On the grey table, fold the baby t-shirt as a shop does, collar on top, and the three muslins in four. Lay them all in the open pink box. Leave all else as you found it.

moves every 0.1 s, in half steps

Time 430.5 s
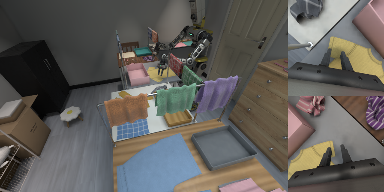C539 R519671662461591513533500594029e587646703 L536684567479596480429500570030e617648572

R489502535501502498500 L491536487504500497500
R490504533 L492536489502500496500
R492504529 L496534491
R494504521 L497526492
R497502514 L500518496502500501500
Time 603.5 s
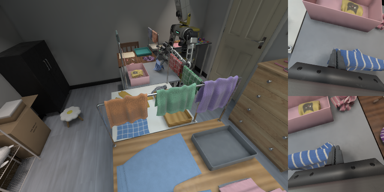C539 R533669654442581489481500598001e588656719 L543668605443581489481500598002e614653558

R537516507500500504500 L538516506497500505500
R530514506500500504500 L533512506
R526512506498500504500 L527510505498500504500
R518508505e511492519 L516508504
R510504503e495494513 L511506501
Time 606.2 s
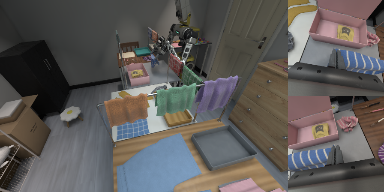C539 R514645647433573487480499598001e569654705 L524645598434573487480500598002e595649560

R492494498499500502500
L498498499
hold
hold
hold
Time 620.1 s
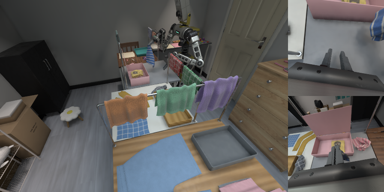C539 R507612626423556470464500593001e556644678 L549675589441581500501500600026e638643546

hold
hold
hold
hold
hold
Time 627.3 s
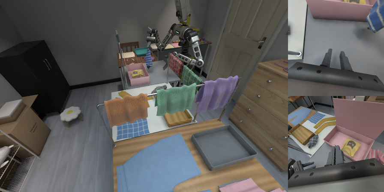C539 R504616618458561433415500553001e552643685 L549675589441581500501500600026e638643546

hold
hold
hold
hold
hold
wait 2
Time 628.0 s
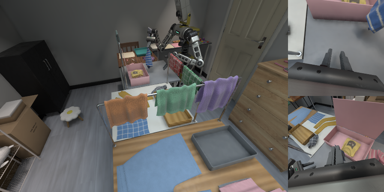C539 R504616618458561433415500553001e552643685 L549675589441581500501500600026e638643546

R498500499e493496510
Re480490530
Re472484546
R500500500500498500500e470480550
R502500501e473478545
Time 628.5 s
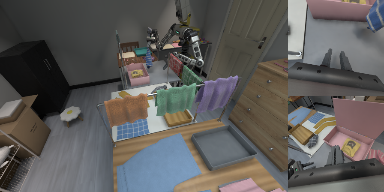C539 R504616618458561433415500553001e546640694 L549675589441581501501500600026e638643546

R504502500e483484534
R509504500e494492521
R515508501501500498500e503500513
R521516508e508508511
R528522512503500499500e515516510
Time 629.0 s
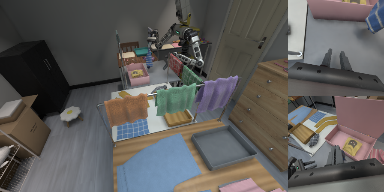C539 R507617617459562433415500552001e545638699 L549675588441581501501500600026e638642545

R534532517
R537536519504502497500 L498498508
R497498510498500499500 L499498506 B500500500
hold
hold
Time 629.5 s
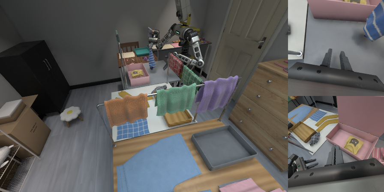C539 R511619617460562433414500551001e546640699 L549675588441581501501500600026e638643545

hold
hold
R497500505
Re507506490
R497500505e513510484
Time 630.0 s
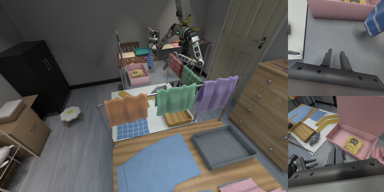C539 R510619617460562433414501552001e547640698 L549675589441581500501500600026e638643545

Re514512482
hold
hold
hold
hold
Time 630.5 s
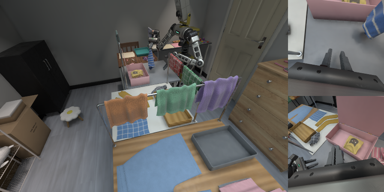C539 R510619617460562433414501552001e549642696 L549675589441581500501500600026e638643545

hold
hold
hold
hold
hold
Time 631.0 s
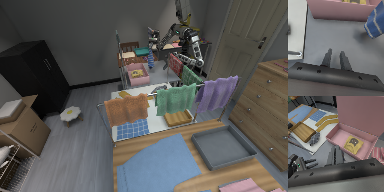C539 R510619617460562433414501552001e549642696 L549675589441581500501500600026e638643545

hold
hold
hold
hold
hold
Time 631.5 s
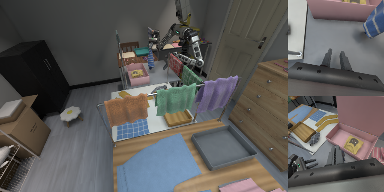C539 R510619617460562433414501552001e549642696 L549675589441581500501500600026e638643545

hold
hold
hold
hold
hold
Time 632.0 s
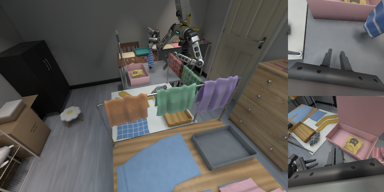C539 R510619617460562433414501552001e549642696 L549675589441581500501500600026e638643545

hold
hold
hold
Re510508485
Re523516464
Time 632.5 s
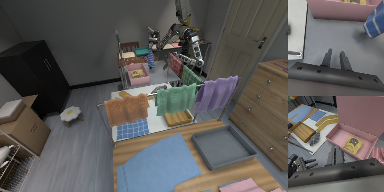C539 R510619617460562433414501552001e549642695 L549675589441581500501500600026e638643545

Re532520451
Re535518448
Re528512458
hold
hold
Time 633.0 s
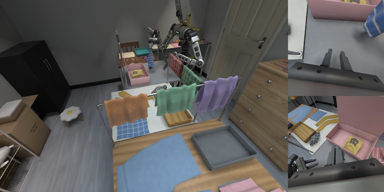C539 R510619617460562433414501552001e557646684 L549675588441581500501500600026e638643545

hold
hold
hold
hold
R498500499 B499500500
R494500499 B497500500
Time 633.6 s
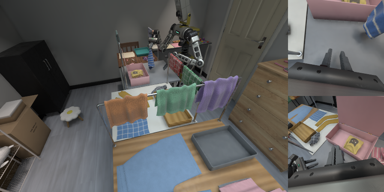C539 R510619617460562433414501552001e557646684 L549675589441581500501500600026e639643545

R487500498 B495500500
R484500496 B492500500
R482500495 B490500500
R478498495 B488500500
R474498494 B487500500
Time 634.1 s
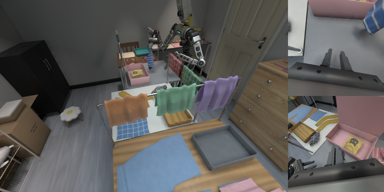C539 R510619617460562433414501552001e559644685 L554675589441581500501500600026e643643546

R471500494 B486500500
R471500494 B485500500
R471500494 B485500500
R471500494 B485500500
R471500494 B486500500
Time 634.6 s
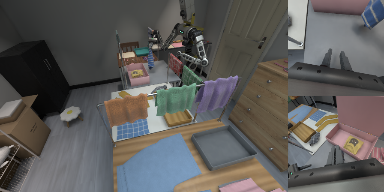C539 R510619617460562433414501552001e564642686 L562675591441581500501500600026e651643548

R475498496 B487500500
R478498495 B489500500
R480500495 B490500500
R484500496 B492500500
R489500499 B495500500
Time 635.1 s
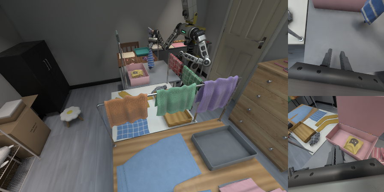C539 R510619617460562433414500552001e567639686 L568675592441581500501500600026e657643549

B497500500
hold
hold
hold
hold
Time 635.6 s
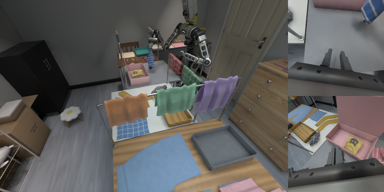C539 R510619617460562433414500552001e567639687 L568675593441581500501500600026e658643549

hold
R504502500
R506504501
R513508502503500499500
R521514502
